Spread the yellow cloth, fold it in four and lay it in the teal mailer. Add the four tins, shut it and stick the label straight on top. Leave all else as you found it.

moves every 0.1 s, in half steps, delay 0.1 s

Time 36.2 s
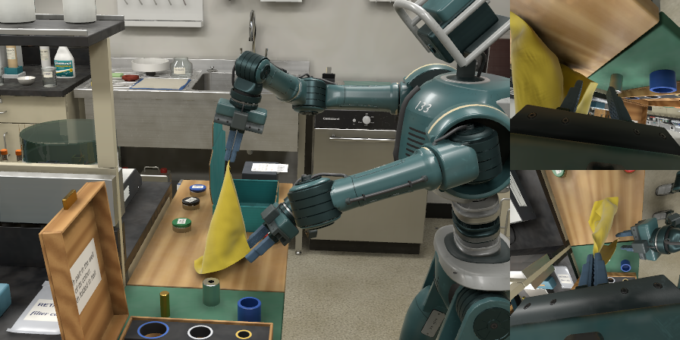C519 R485617605477597502597523498002e533592664 L493668592427567485521500402044e526611528

L500500500500500500460
L500502500500500500460
L500502500500500500460
hold
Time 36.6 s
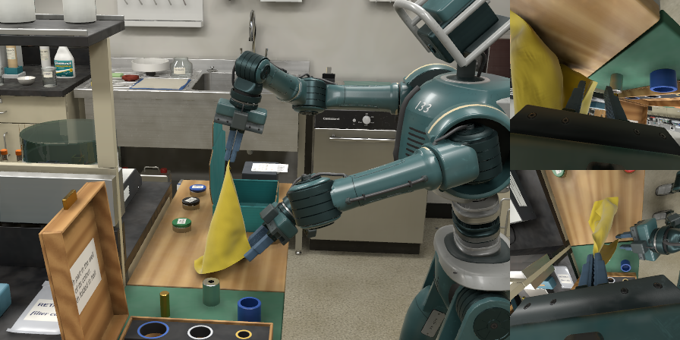C519 R485617605477597502597523498002e533592664 L492668592428567485521500402030e526611528

hold
hold
hold
hold
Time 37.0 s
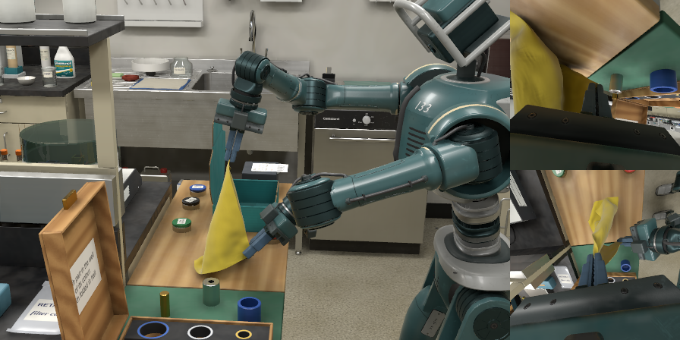C519 R485617605477597502597523498002e533592664 L492669592428567485521500402001e526611528

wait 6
R503500501500498500500e500492506 L504496499497504499500
R514496510506486500500 L523478487487522493500
R527492521510474499500e506474534 L542458474477542486500e498444453
R538492528514468498500e510460545 L554442466469556482500e502424439
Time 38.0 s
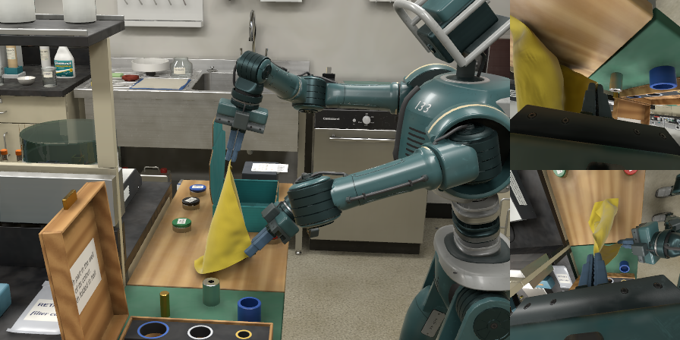C519 R486617606477597503597523503002e533591666 L495667591428568487513496401001e526608526

R544490532516464497500e512454546 L558432463464564480500e508414432
R544490532515462495500e516454543 L551426461461566476500
R543490531515462495500e519450542 L541420462461566476500
R544490532515462495500e523448539 L529416466461568476500
